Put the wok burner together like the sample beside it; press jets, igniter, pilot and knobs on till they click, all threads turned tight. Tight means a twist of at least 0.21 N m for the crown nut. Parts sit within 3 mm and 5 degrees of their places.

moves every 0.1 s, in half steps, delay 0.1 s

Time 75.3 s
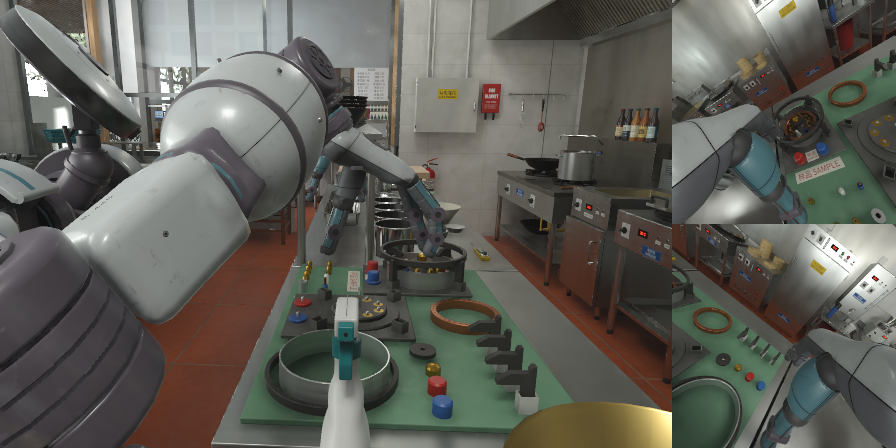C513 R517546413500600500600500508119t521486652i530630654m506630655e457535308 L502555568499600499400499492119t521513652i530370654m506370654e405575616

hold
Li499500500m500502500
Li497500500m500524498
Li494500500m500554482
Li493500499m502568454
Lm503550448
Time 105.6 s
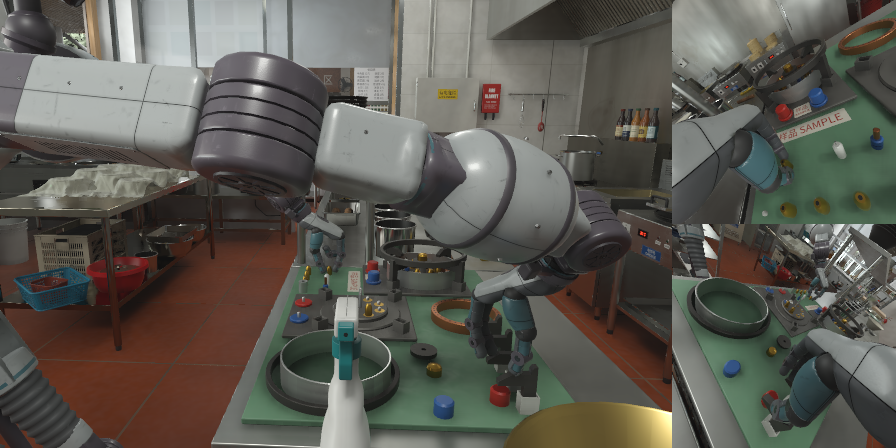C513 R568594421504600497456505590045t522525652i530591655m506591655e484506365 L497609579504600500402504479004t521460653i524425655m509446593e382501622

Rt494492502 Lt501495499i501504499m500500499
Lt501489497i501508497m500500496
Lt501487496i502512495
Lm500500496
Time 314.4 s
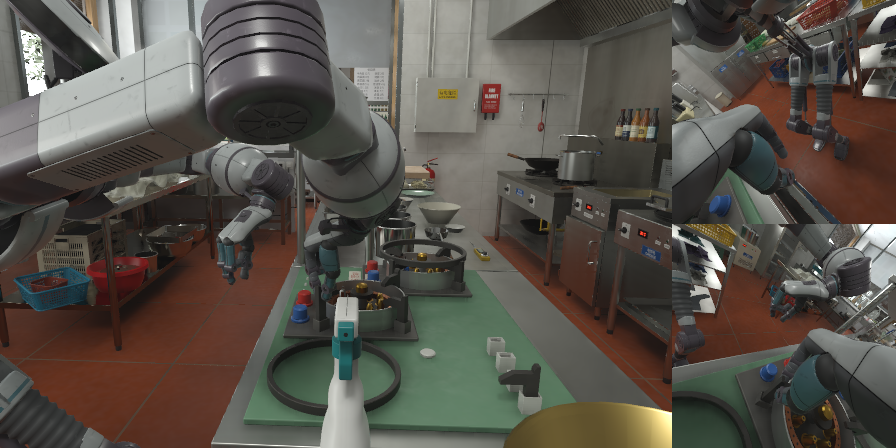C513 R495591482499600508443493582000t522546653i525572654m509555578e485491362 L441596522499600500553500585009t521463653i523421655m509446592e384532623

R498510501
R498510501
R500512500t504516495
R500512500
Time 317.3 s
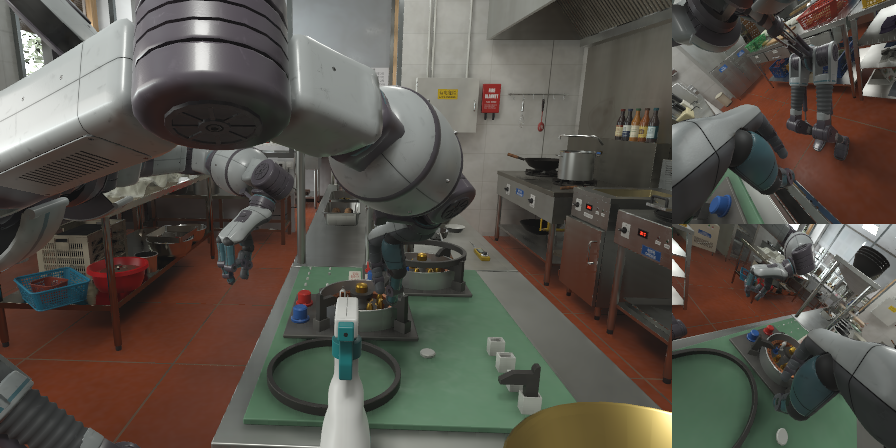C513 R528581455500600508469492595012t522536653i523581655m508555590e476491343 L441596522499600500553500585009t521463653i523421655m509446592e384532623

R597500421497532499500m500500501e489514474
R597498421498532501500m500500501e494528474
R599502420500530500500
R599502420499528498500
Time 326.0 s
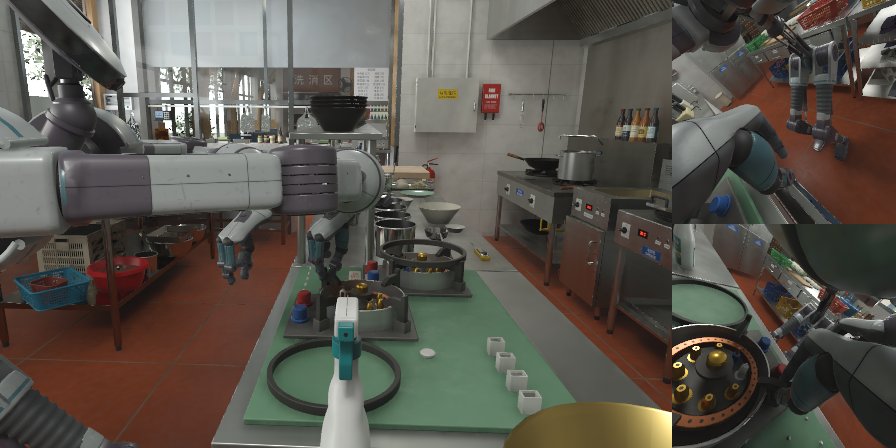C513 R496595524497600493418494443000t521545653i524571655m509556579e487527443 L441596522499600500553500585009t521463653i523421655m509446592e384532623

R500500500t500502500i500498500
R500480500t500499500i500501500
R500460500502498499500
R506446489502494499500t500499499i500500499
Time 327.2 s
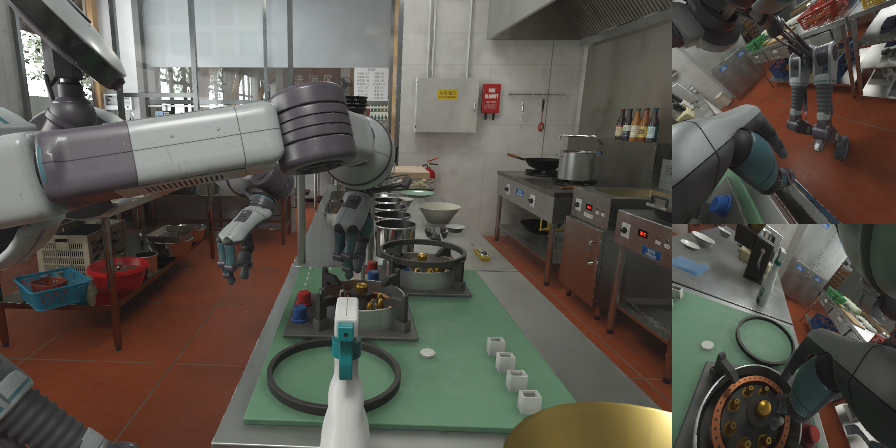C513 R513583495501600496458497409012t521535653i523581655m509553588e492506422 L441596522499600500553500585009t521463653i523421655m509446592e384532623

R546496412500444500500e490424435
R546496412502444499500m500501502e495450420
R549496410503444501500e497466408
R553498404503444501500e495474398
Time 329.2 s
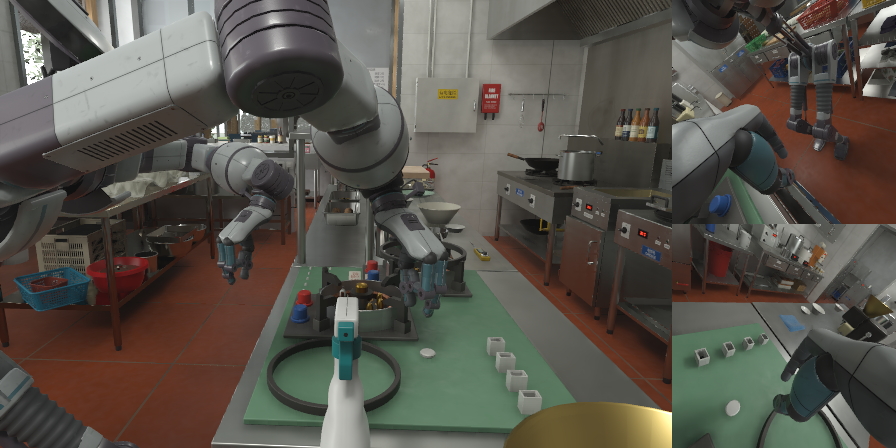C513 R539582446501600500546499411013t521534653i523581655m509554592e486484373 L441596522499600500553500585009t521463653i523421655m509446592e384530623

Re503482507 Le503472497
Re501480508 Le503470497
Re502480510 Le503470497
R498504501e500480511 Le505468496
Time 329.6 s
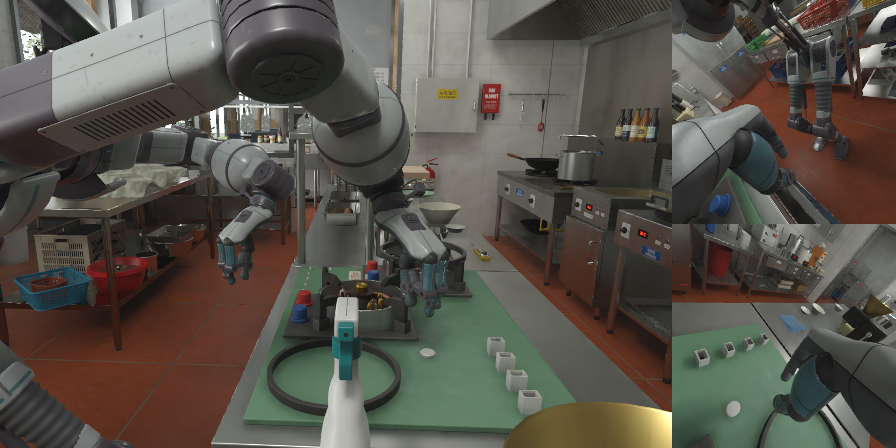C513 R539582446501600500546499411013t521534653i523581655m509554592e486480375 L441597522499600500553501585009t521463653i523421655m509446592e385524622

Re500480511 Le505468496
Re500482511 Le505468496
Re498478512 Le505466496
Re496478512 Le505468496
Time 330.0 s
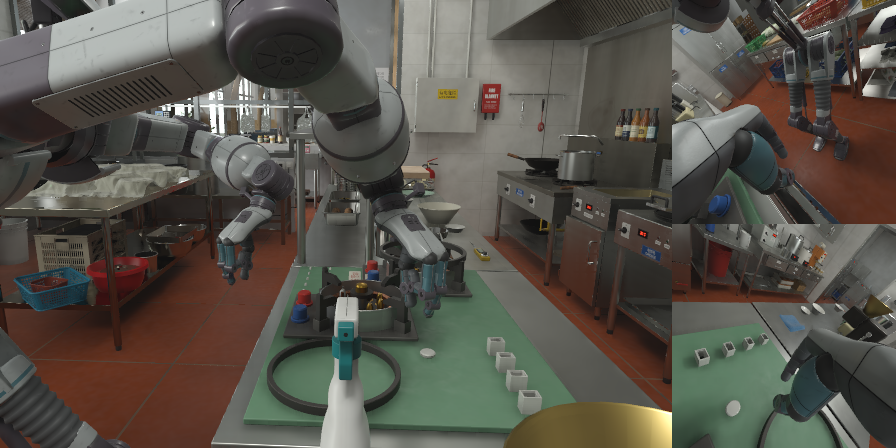C513 R539582446501600500546499411013t521534653i523581655m509554592e487476377 L441597522499600500553500585009t521463653i523421655m509446592e386517621

R498500501e496480512 Le505470496
Re496482510 L500498500e504474494
R500498500e497486508 Le502478495
Re496488506 L500498500
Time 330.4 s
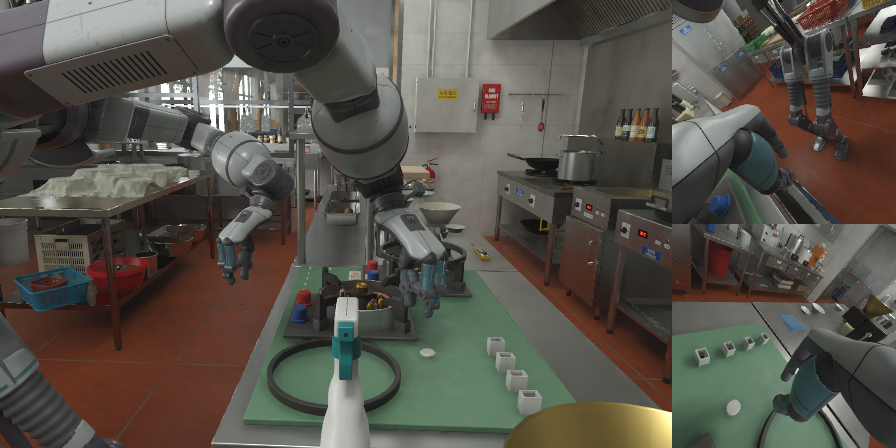C513 R539582446501600500546499411013t521534653i523581655m509554592e486472380 L441596522499600500553500585009t521463653i523421655m509446592e387511620

R499500498
hold
hold
hold
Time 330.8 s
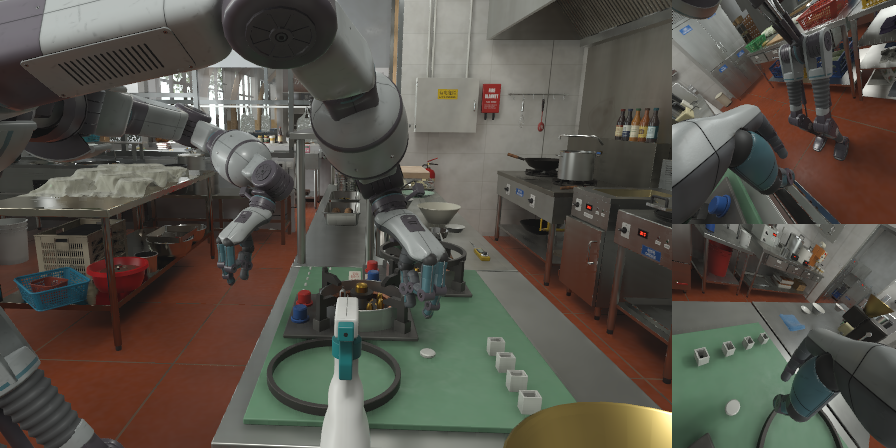C513 R539582446500600500546500411013t521534653i523581655m509554592e485470381 L441597522499600500553501585009t521463653i523421655m509446592e387509620

hold
hold
R486506482 L514486486500494500500t500501500i500499500
R469516461 L529476466500486500500t500503500i499497500
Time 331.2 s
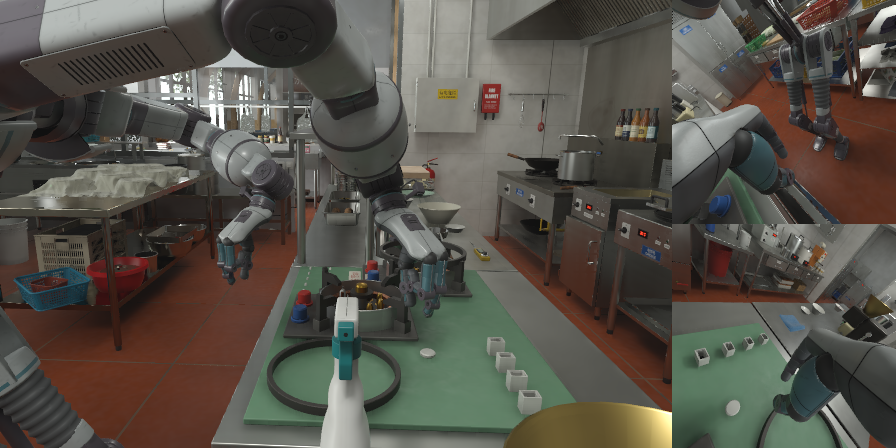C513 R539582446501600500546499411013t521534653i523581655m509554592e485470381 L441596522499600500552500585009t521463653i523421655m509446592e387509620

R452528437 L550484438500474500500
R442536422e486528415 L565502417500462500500e567514479
R435540412e482536406 L577512403498452501500i500499500e575518473
R435544410498500501500e478544405 L580512402497446499500
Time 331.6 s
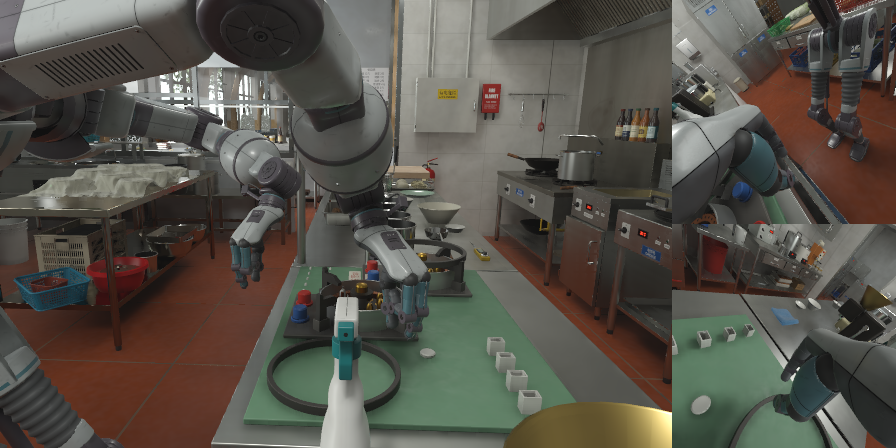C513 R528588432501600500546499411013t521534653i523581655m509554592e483472369 L453594508498600500532500595013t521466654i523418655m509446593e397511617

R436548418e476554410 L577512403497442499500
R443554431e478550427 L576512406498440496500
R464550454 L576512406498442496500
R482546477 L576512406497444497500
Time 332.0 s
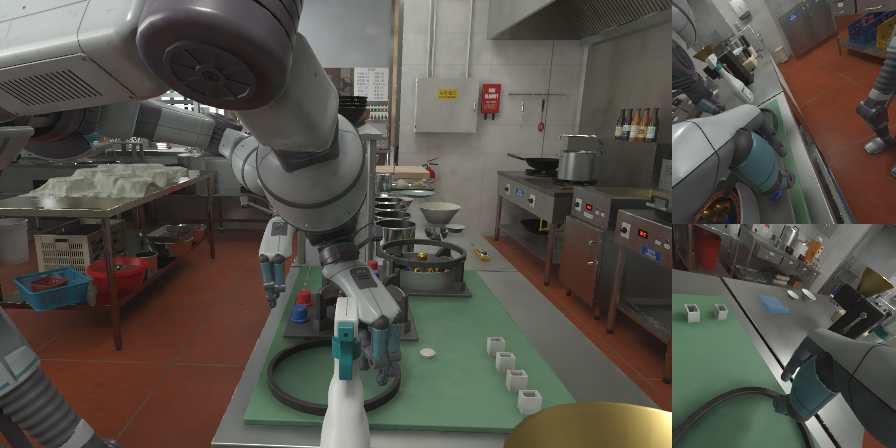C513 R515599416501600499547499412013t521534653i523581655m509554592e478482350 L469597488498600500491500600013t521466653i523418655m509446593e414515609

R495526493 L576514408497450497500
R499512498 L572518414497456497500
L555524434498468496500
L533528458498482496500
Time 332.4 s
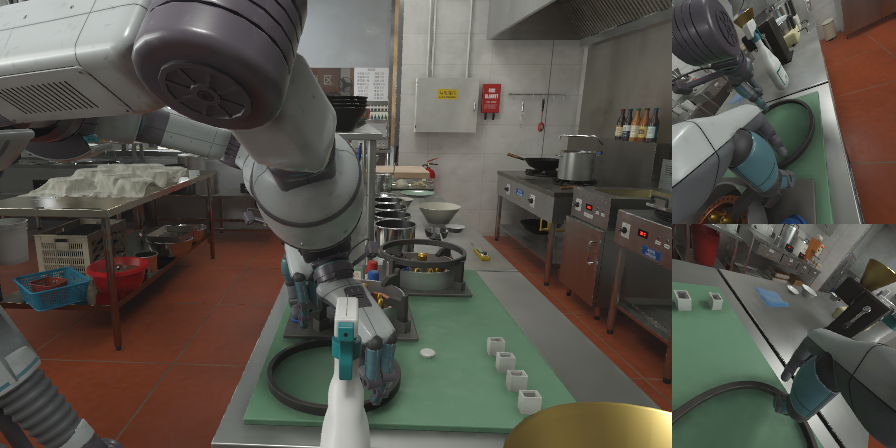C513 R514604414501600499547499412013t521534653i523581655m509554592e478486348 L485601469498600498458500591013t521466653i523418655m509446593e430523598

L514522481500492496500
R499498503
hold
hold
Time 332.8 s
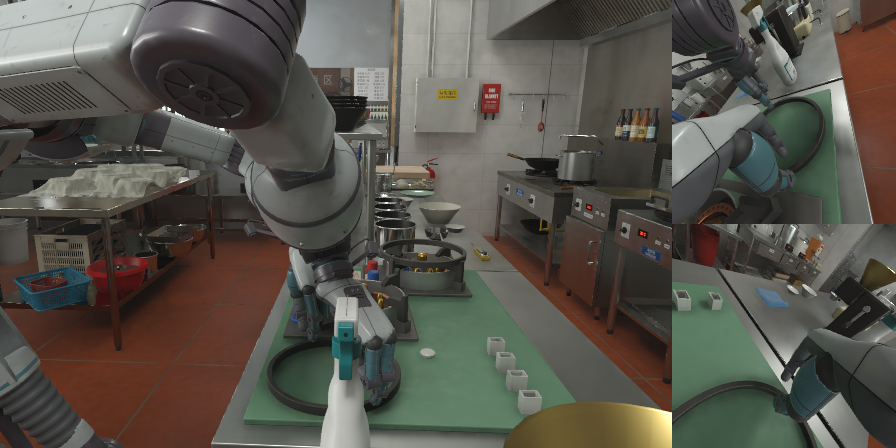C513 R514604414501600499547499412013t521534653i523581655m509554592e478486348 L487604465499600499453501588013t521466653i523418655m509446593e434529593

L500502500
hold
hold
L503502501
hold
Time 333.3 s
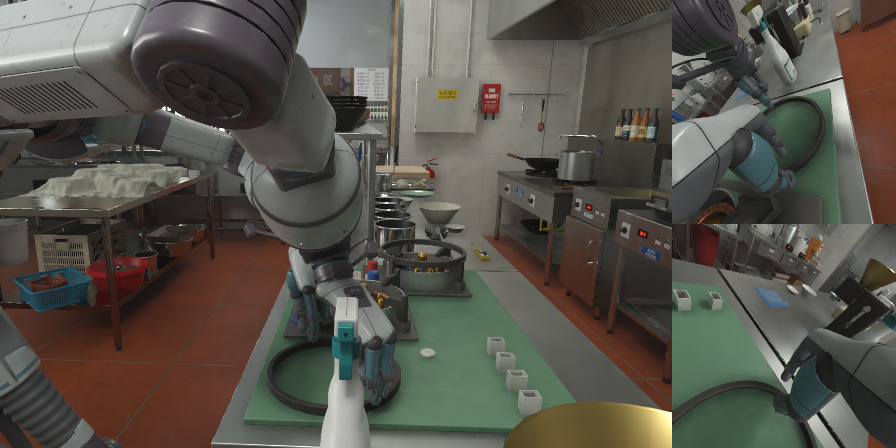C513 R514604414501600499547499412013t521534653i523581655m509554592e478486348 L487604465500600499453501588013t521466653i523418655m509446593e434529593

hold
hold
R500512500499500498500t500502500i500497500e499524498 L500514500t500496500i500502500
R499526498t500504500i500496500e497546488 L500526500t500494500i500504500
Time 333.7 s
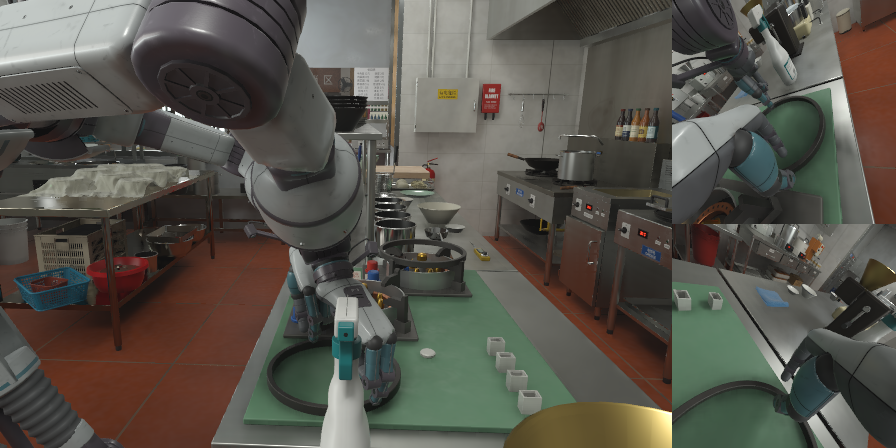C513 R514604414501600499547499412013t521534653i523581655m509554592e478486348 L488605465500600499453501588013t521466653i523418655m509446593e434529593

R498530496i500495500e499542492 L499530498i500504500
R501522497500502500500i500495500e499524498 L499522498t500495500i500504500e500506500
R503508501t500503500i500495500 L500508500t500495500i500504500
Ri500495500 Lt500495500i501504500
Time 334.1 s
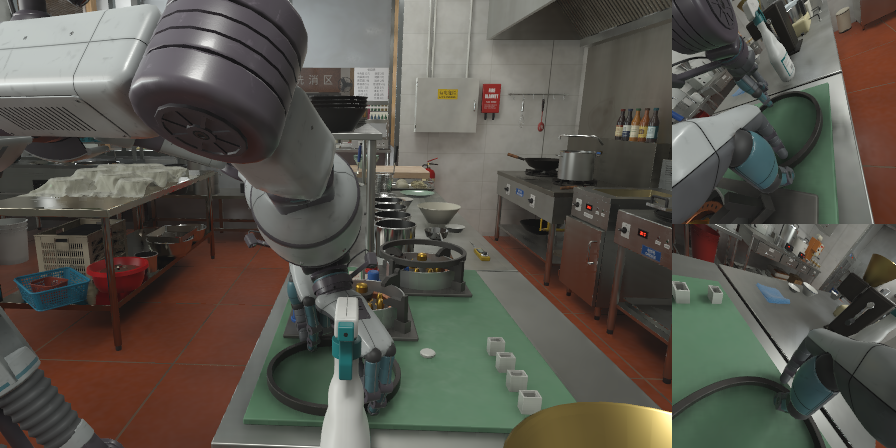C513 R514609414501600498546498411007t521538653i524577655m509554592e478493347 L488610465500600499453501588006t521460653i523422655m509446593e434531592

Rt500503500i500495500 Lt500498500i501505500
Rt500503500i500495500 Lt500501499i500505500
Rt500503500 Li500504500
Rt500503501i500500499 Lt500501500i500505500
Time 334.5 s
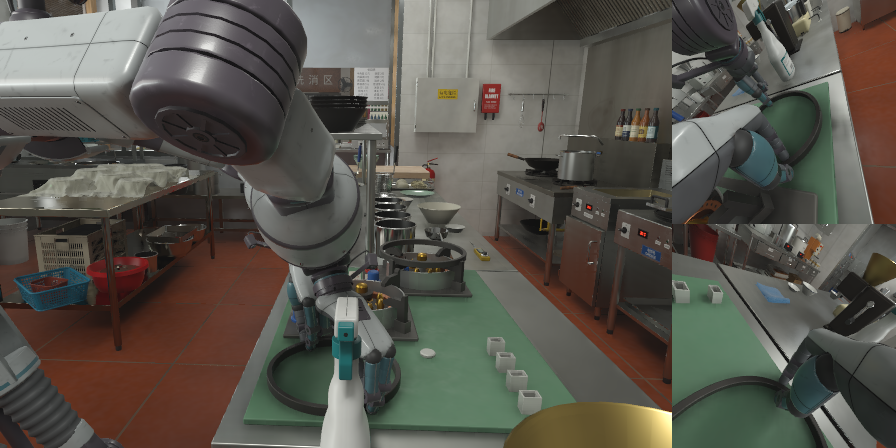C513 R514609414501600498546498411001t521541653i524572655m509554592e478494347 L487610465500600499453501588000t521457654i524428655m509446593e433531592

Rt500503500 Li500505500
Rt500504500 Lt500501500i500505500
Rt500505500i500501500 Lt501495499i501505498
Rt501505499i501496499 Lt502486496i503513495m500500497
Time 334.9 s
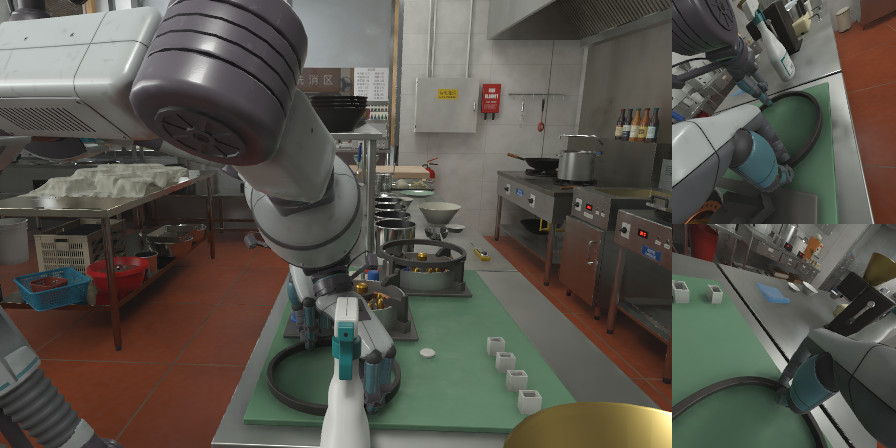C513 R514609414501600498546498411000t521544653i524572655m509554592e478494347 L487610465500600499453501588000t521459653i524431656m509446593e434531592

Rt501514495i502486495m500500497 Lt502478492i504521490m500501496
Rt503522491i504478491m500499496 Lt503476491i505525489
Rt503524490i504477490 Lm500500496
Ri504478491m500500496 Li505525489m500500496
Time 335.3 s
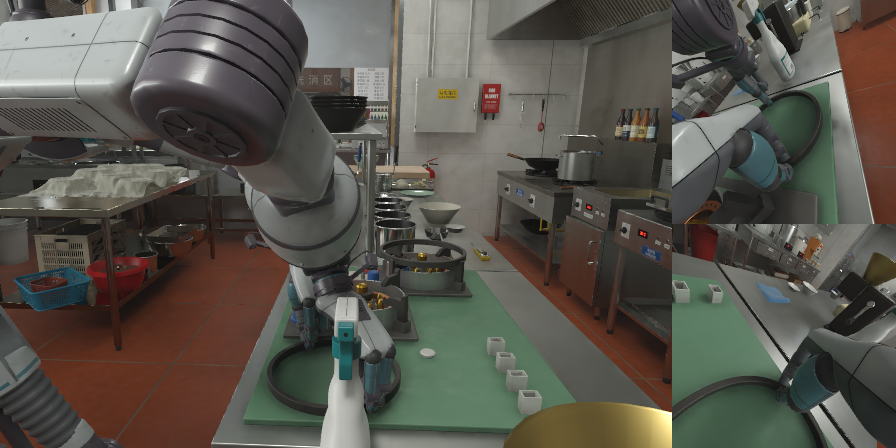C513 R514610414501600498546498411000t521547653i524570654m509554590e478494347 L488610465500600499453501588000t521455652i525432655m509446589e433531592

Rm500500496 Lm500500496
Rm500500496 Lm500500496
R499496498m500500496 L500496500
R499490498 L500490500m500500496
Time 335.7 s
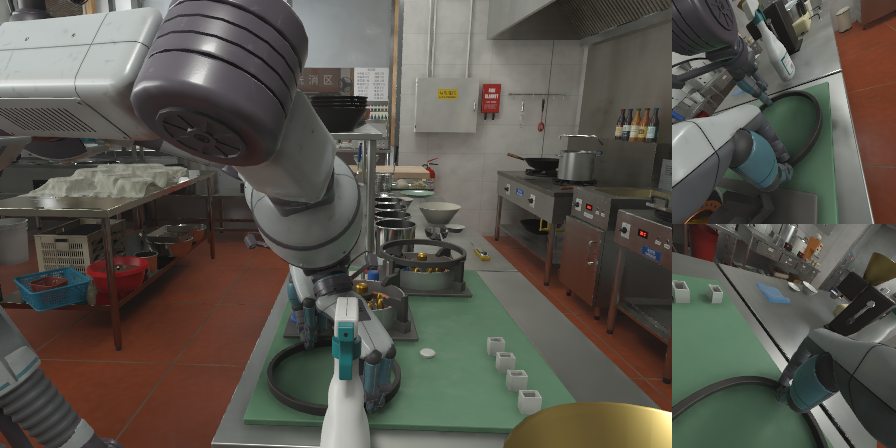C513 R514610414501600498546498411000t522547653i525570654m509554585e478494347 L488610465500600499453501588000t521455652i525432655m509446584e433531592

R500470500500498500500m500500496 L498470501
R503446503500496500500 L496446502500498500500m500499497
R509418511500492500500 L493420505500492500500
R514406522500488500500m500501498 L492408512500488500500e491460521
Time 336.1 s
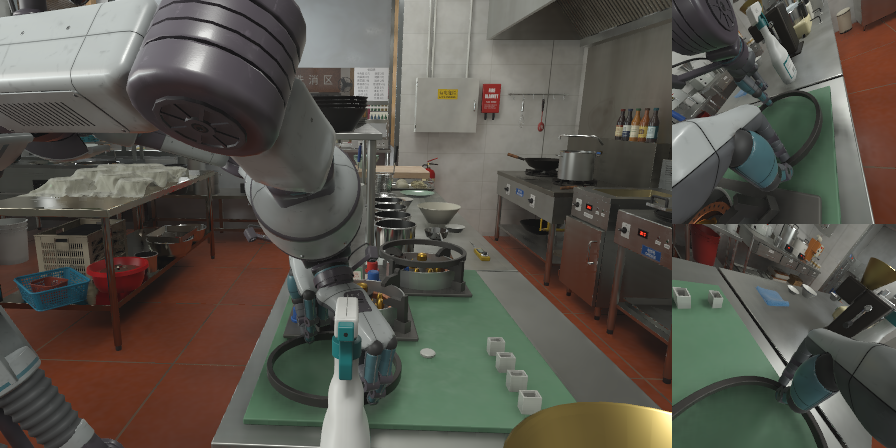C513 R515604414501600498547498412000t522547653i525569654m509554581e477490346 L487605465500600498452501588000t521455652i525432655m509446581e433529593

R521406541500484500500 L493410525500484500500m500499499e482456529
R527418560500482500500 L495420541500482500500e471458534
R535440583500480500500m500501499 L499442561500480500500e456466540
R539464599500478500500 L505464574500480500500e445472545
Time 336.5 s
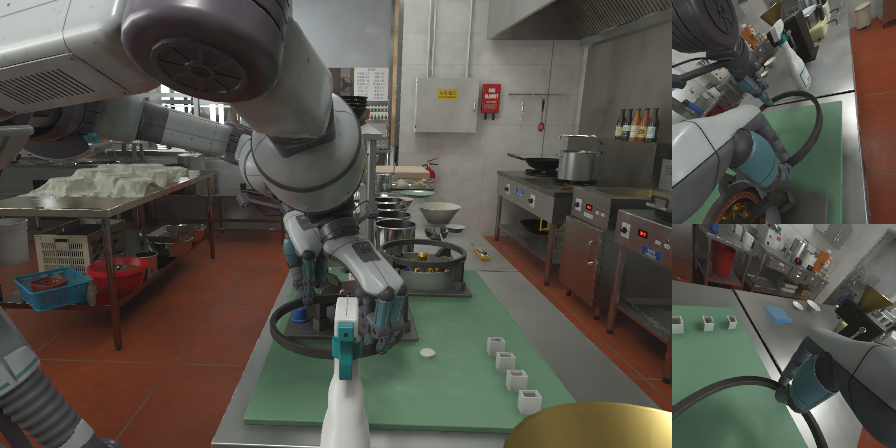C513 R519586422502600499556498417000t522547653i525569654m509555579e477480348 L486587470501600498443502582000t521455652i525432655m509444579e429521599

R540482607500478500500 L506486582499480503500e438480543
R542488611500478500500 L506492582501478502500e438482539
R540494611500478500500 L506496582500478500500e437484535
R540496611501478497500 L507496579500478500500e439484532
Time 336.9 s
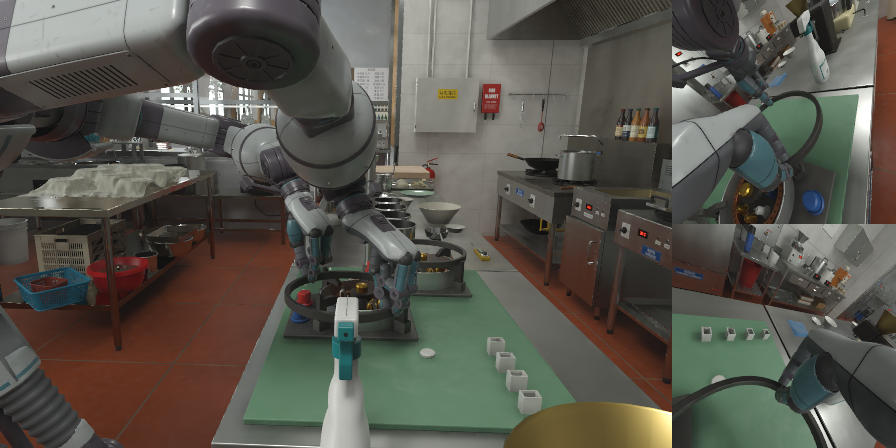C513 R527581444501600498568498427000t522547653i525569654m509556579e483478364 L488582486500600498430502572000t521455652i525432655m509444579e417516608

R538496612501478497500 L508498581500480500500e441482529
R537496610501478497500 L510498580502482499500e444482526
R534498609502482499500 L512500582502482499500e446484522
R533502605502484499500 L514502581500484500500e449486519
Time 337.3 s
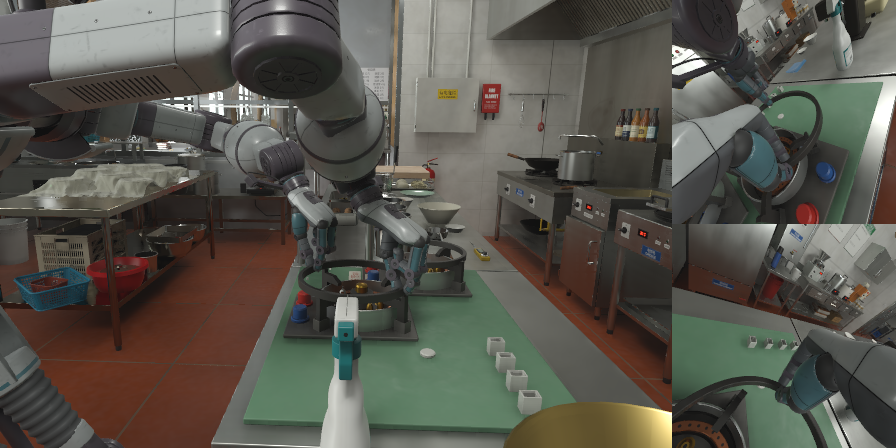C513 R535581468501600498579498439000t522546653i525569654m509556579e487479384 L490582503501600498420502560000t521455652i525432655m509444579e404512614

R526512582502488499500 L510514565501490502500e462490513
R518520553501492497500 L506522541500494500500
R509518522 L502518516
R502508506
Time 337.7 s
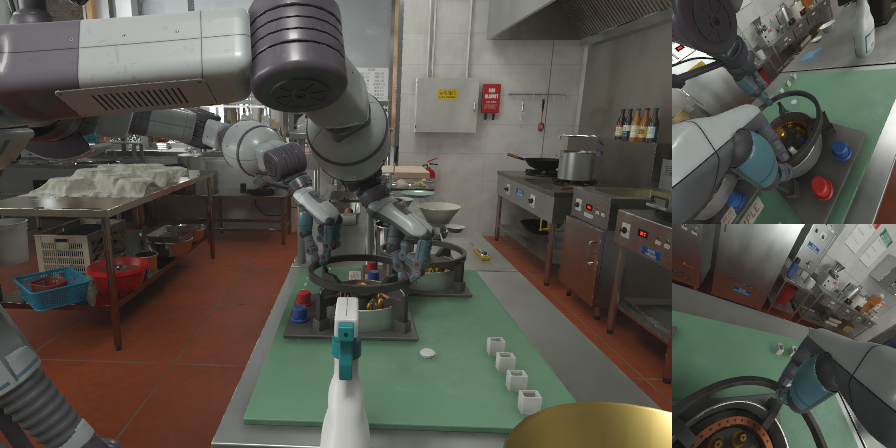C513 R541583485501600498584498446000t522546653i525569654m509556579e489483399 L492584517501600498415502553000t521455652i525432655m509444579e395510617

L499498498
hold
hold
R500500500 L497500499
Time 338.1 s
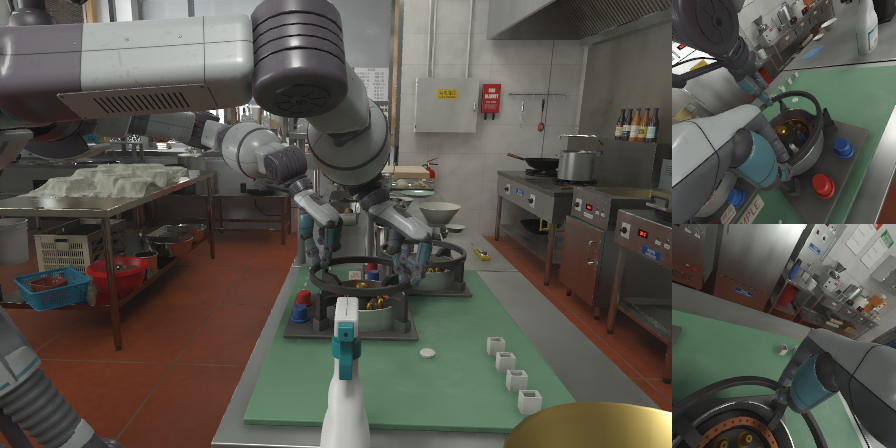C513 R541584486502600498584498446000t522547653i525569654m509556579e489484400 L493586517501600498415502553000t521455652i525432655m509444579e395511618

R498502501 L497504499
R497506499 L497506499
R499508498 L497508499
R499510498 L497508499
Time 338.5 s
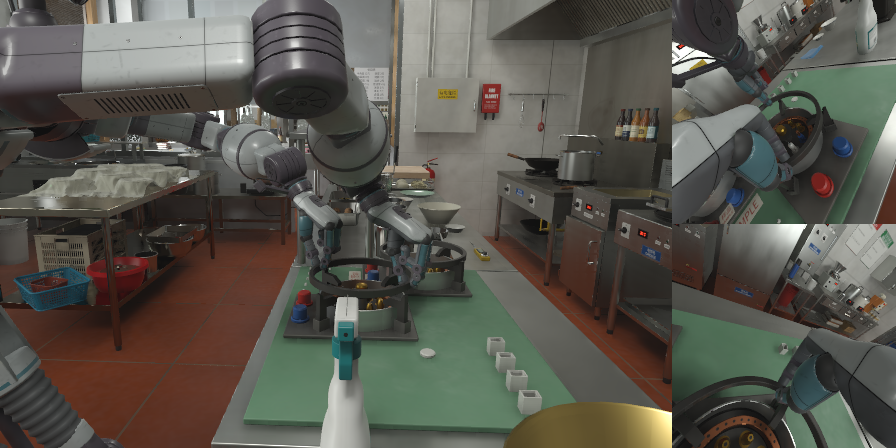C513 R541585486502600499584497446000t522547653i525569654m509556579e489485400 L492587517501600498415502553000t521455652i525432655m509444579e395511618

R500508500 L498510501
R500508500 L500510500
R500508500 L500510500
R500510500 L498508501
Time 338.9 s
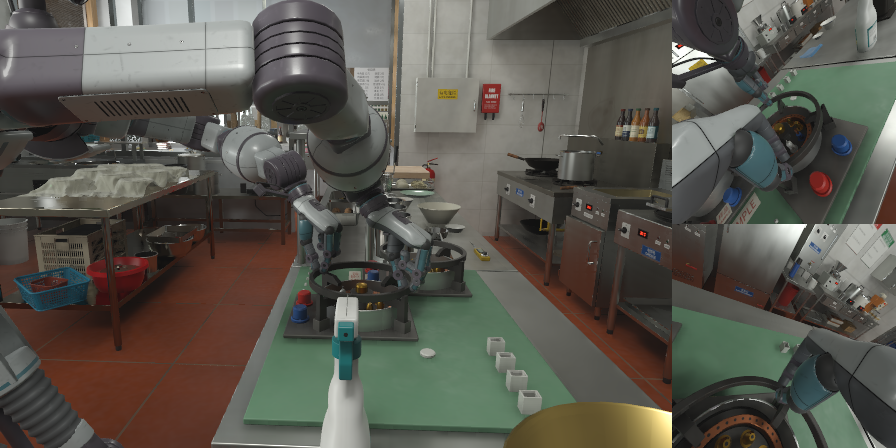C513 R541588486502600498584497446000t522547653i525569654m509556579e489486400 L492589517501600498415502553000t521455652i525432655m509444579e395512617

R500506500 L498506501
hold
R499502498
L500504500
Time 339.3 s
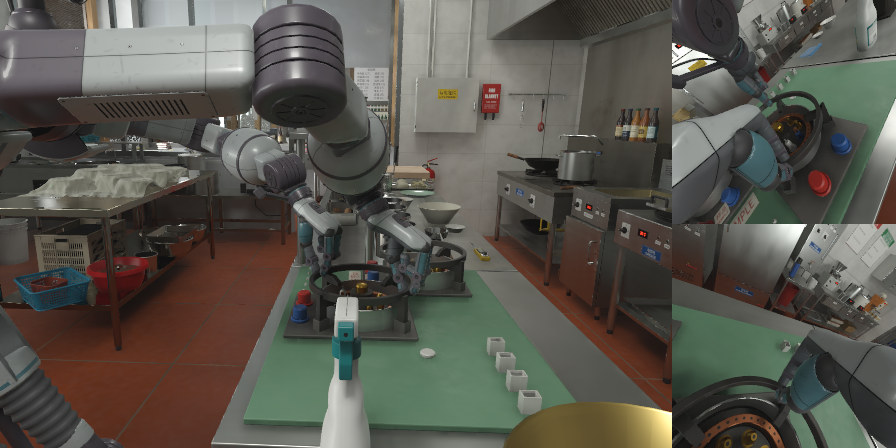C513 R541589486502600499584497446000t522547653i525569654m509556579e489487401 L492590517501600498415502553000t521455652i525432655m509444579e395513617

R500502500
R500504500t502514495i502487495 L500506500t502486495i503516494
Rt500502499i500498499 Lt500498499i500503499
R500506500t500499500i500501500 Lt500501500i500499500
R501504502
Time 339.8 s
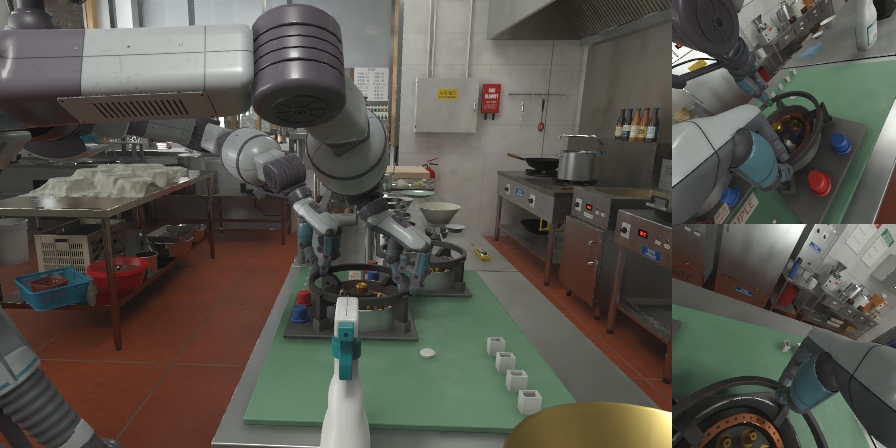C513 R541589486502600499584497446000t522546653i525570654m509556579e489487401 L492591517501600498415502553000t521456652i525432655m509444579e395513617

R501494502t500499500i500501500 L501496502t500501500i500499500
R500474500 L500474500
R499452498t500496500i499504500 L500452500t500504500i499497500
R499436498t501491500i499509500m500500502 L497438499t501508500i499490499m500499504
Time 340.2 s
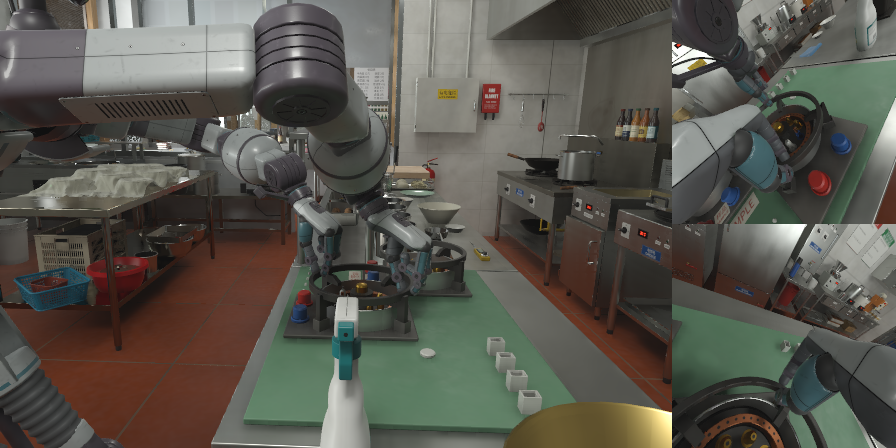C513 R541588486502600499584497446000t521544653i524571654m509556579e489486400 L492589517501600498415502553000t521457652i524430655m509444579e395512617

R501426497t500488500i498512500m500499509 L496426500t500511501i498487500m500501508
R510412494t500487500i498513500m500499507 L492412506t500512501i498486500m500501505e488464507
R518404490t499488500i498513500m500497507e491444478 L485404511501500502500t500512500i499488500m500502508
R519404488t500488500i499513500m500498505e489444479 L481404512t500512500i499489500m500501506
